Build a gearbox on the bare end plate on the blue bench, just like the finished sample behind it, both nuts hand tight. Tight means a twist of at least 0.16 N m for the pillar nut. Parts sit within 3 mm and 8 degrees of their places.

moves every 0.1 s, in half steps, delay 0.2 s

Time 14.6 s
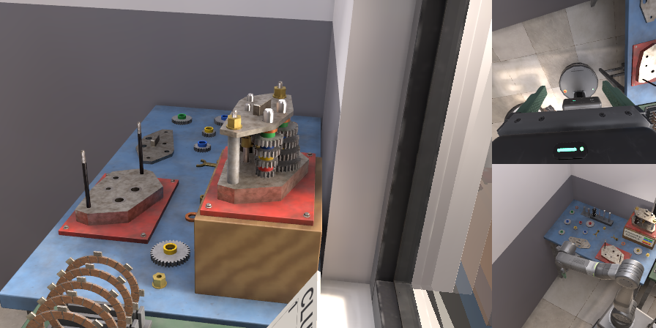C526 R347564531500600500596500471110e326477445

hold
B501501498
B503504493
R500500500 B507507485
B511511477
B515514470
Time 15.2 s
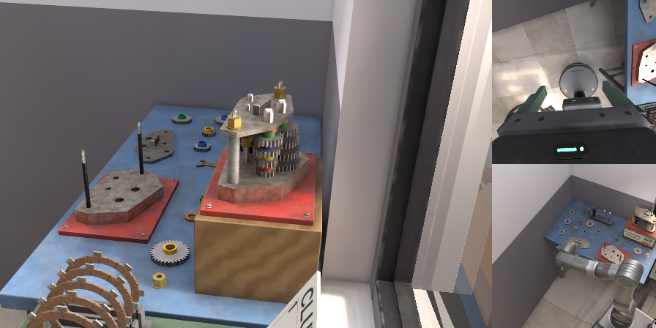C526 R347564531500600500595500469110e325477446

B519518463
B522521456
B525523450
B528525444
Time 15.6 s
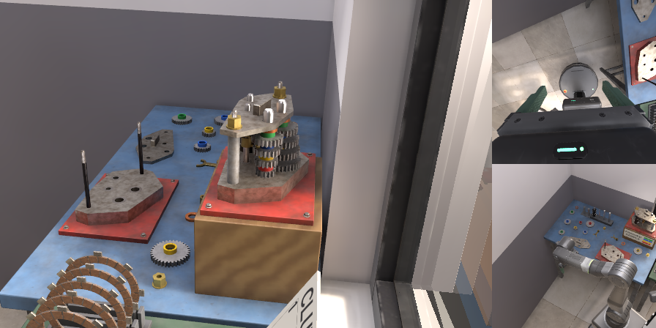C526 R354564537500600500592500460110e323477453

B531528438
B534531433
B536533429
B538534425
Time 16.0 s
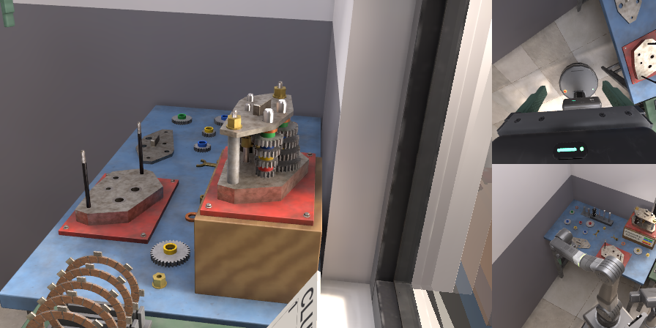C526 R366564545500600500584500445110e322477467

B540535421
B541537419
B542538417
B543538415
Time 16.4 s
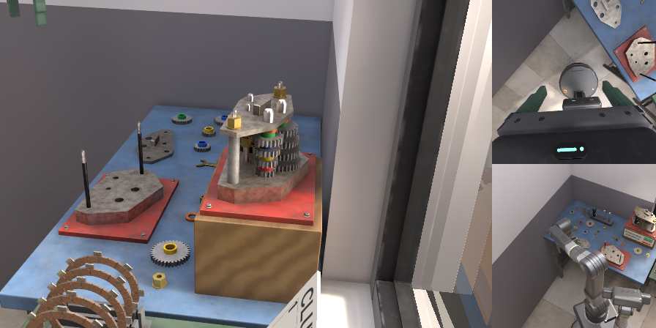C526 R383564552500600500569500428110e323477486

B544538415
B544538415
B543537416
B542537417
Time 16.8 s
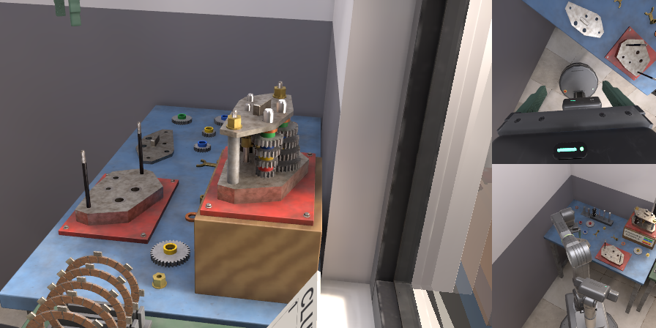C526 R404564556500600500549500413110e329477506

B541536419
B540535422
B538534426
B535532430
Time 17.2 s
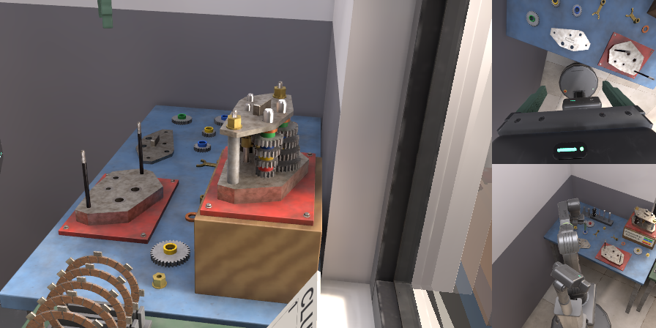C526 R425564554500600500526500403110e340477524

B533530434
B530528439
B527525445
B524522452
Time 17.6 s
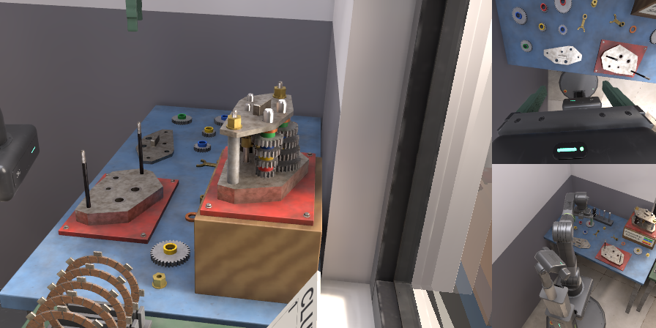C526 R442564548500600500505500400110e353477537

B521520458
B517517465
B514513472
B510510479
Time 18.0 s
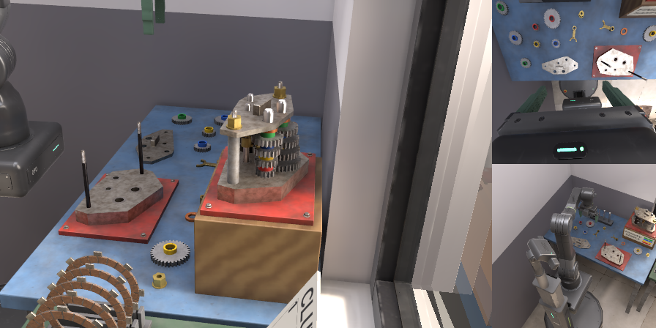C526 R452564542500600500492500400110e363477544

B506506486
hold
hold
hold
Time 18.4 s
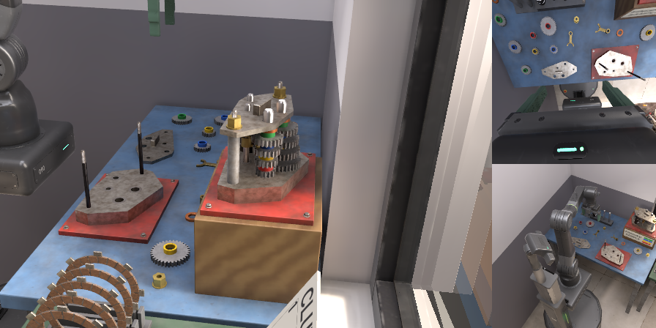C526 R456564540500600500486500401110e368477547

hold
hold
R514504499500504500460
R532512496500510500460
R560530494500520500460
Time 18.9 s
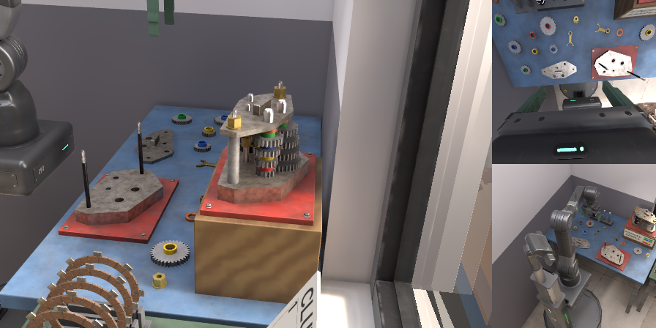C526 R456564539500600500486500401110e368477547

R585548491500528500500
R603562490500532500460
R609568489500534498468
R611570489500536498500
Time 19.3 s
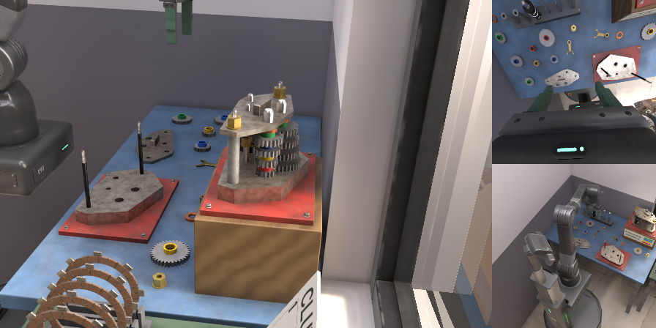C526 R468570538500600500473500404072e382479548

R609570489500536498500
R609572491500536498500
R607572490498536498500
R599570490498532498500
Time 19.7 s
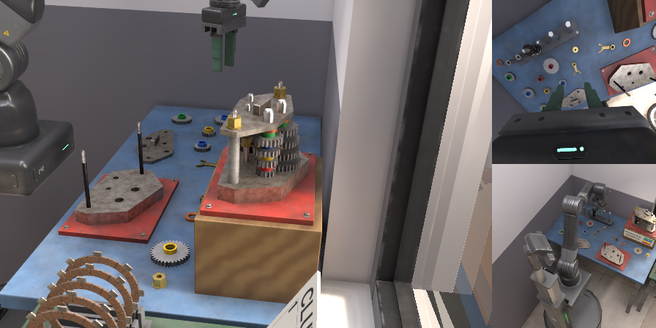C526 R491585536499600500449500414040e408488548

R587564491500528498500
R562548494500522498500
R538532496500512498500
R514514497500506498500
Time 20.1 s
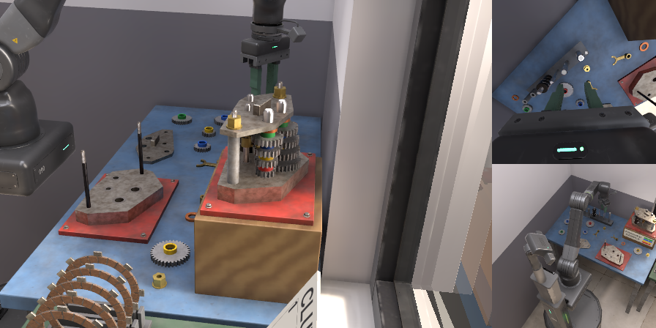C526 R513600534499600500430499429040e430502548

R502502498
R498498500
hold
hold
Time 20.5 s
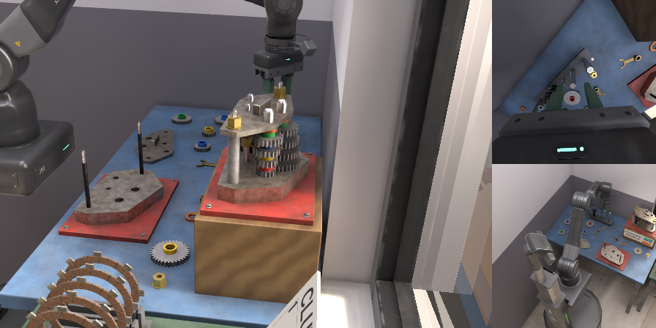C526 R518605533500600500425500433040e435506548

hold
hold
R496496500
hold
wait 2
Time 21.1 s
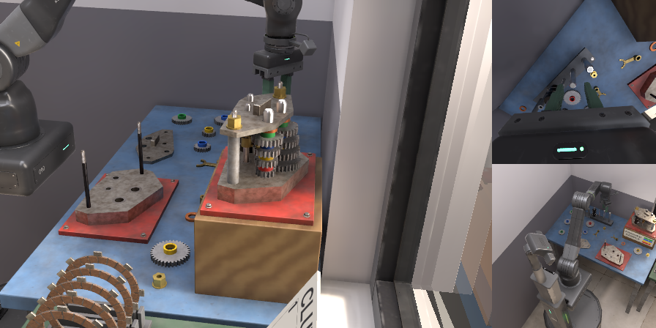C526 R518604533500600500425500433040e435506548

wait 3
R498516504
R500534506
R500546504
R500548502
R496542500
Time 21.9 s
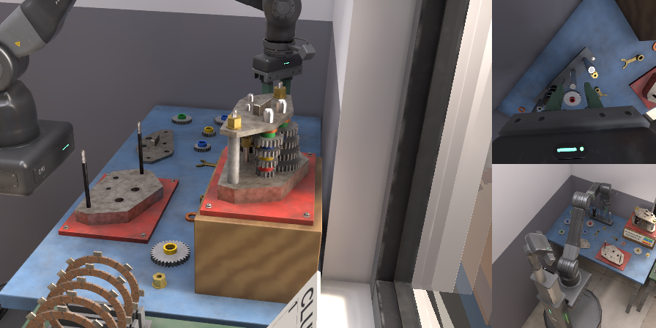C526 R518608534500600500426500433040e437507548

R496530500
R498516500
hold
R498500500
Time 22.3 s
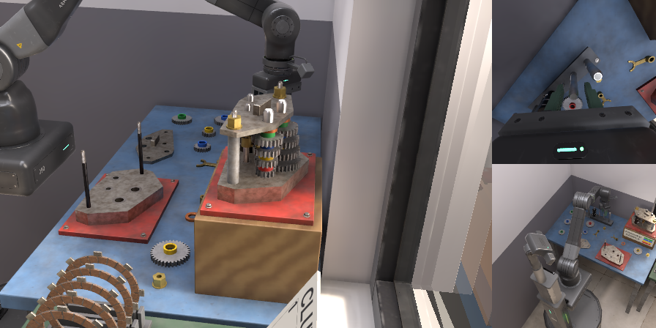C526 R518617534500600500426500433040e440510548

R498498498500498500460
hold
hold
hold
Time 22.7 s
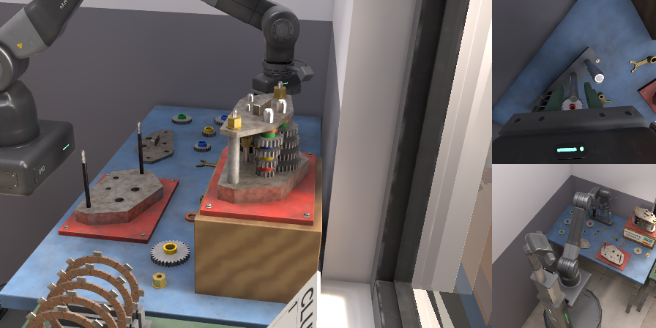C526 R518618534500600500426500433040e440511548

hold
hold
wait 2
R498486500
R498470500
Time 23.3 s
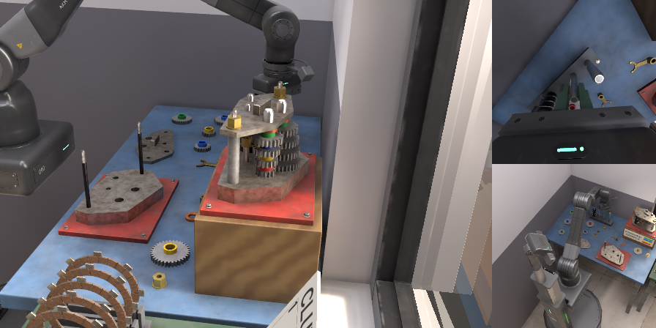C526 R518618534500600500426500433017e440511548

R498448500
R494438498
R477438485
R454450469
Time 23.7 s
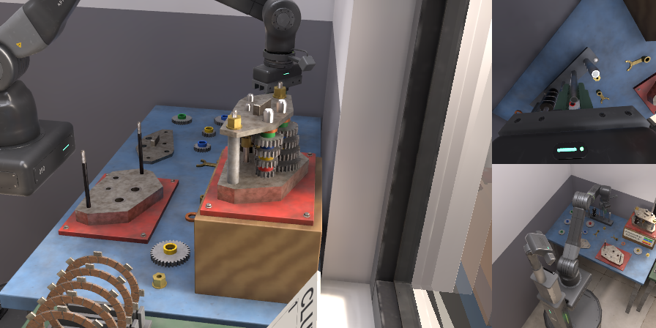C526 R518611534500600500426500433017e438509548

R429462452
R412472439
R402482430
R398488430
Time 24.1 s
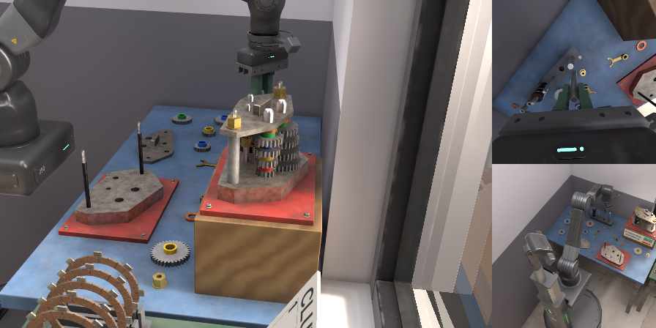C526 R507602526500600500426500433017e429500545

R398492430
R398496430
R400500430
R400502430
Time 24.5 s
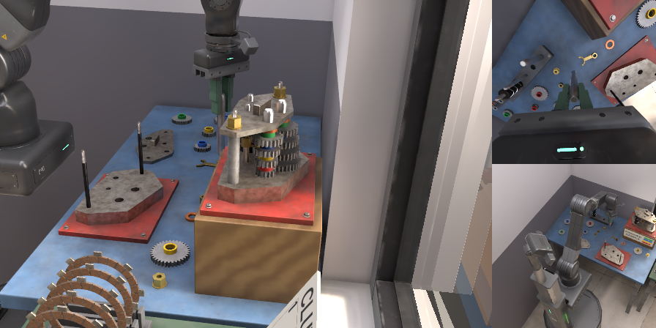C526 R485600511500600500426500433017e414491539

R400504432
R398506432
R400510430
R402514432
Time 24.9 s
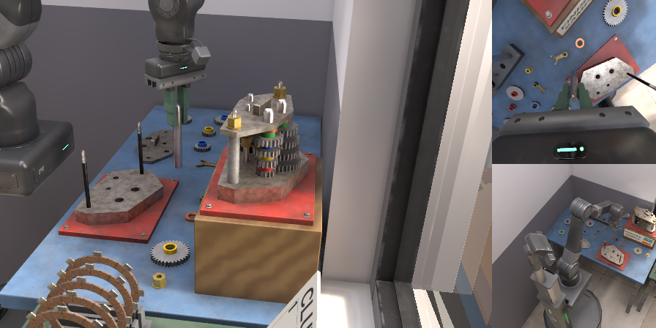C526 R464601496500600500426500433017e402486534

R412518439
R425520449
R450522467
R475520484
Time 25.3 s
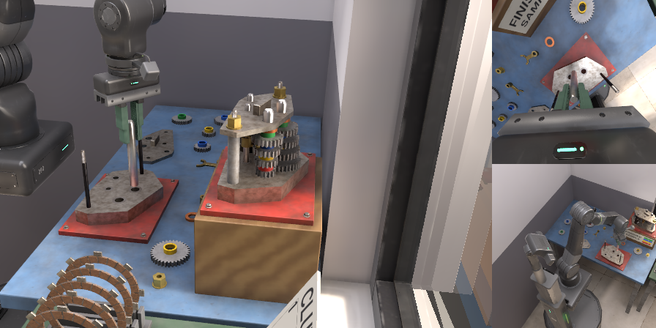C526 R444605482500600500426500433017e394484529

R492512496
hold
hold
hold
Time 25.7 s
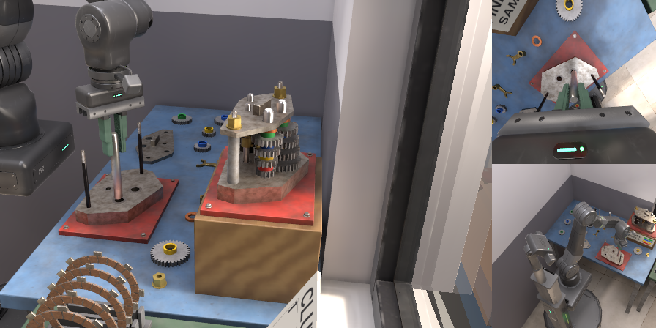C526 R439608479500600500426500433017e394484526

hold
hold
hold
R500498502
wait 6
R500498504
hold
R498502504
R498508502
